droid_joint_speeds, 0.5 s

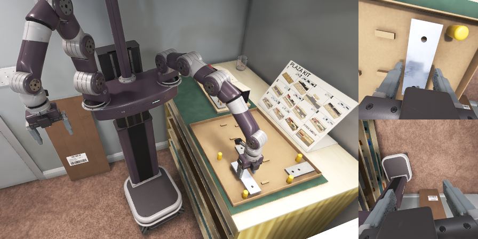R joints 44 -4 9 128 0 47 -44, 249 -371 351, 0 0 -100, 0 -100 0, 94. L joints 13 75 12 46 -1 48 -23, 586 313 62, -1 1 -100, -17 -99 -1, 62. Torso joints 944. Base. Camera 969 -222 919, -67 34 -66, 47 88 -2

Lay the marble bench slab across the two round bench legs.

[0.00, 0.00, 0.00, 0.00, 0.00, 0.00, 0.00, 0.00, 0.00, 0.06, -0.01, -0.04, 0.00, 0.00, 0.00, 0.35, 0.000, 0.000, 0.000, 0.000]
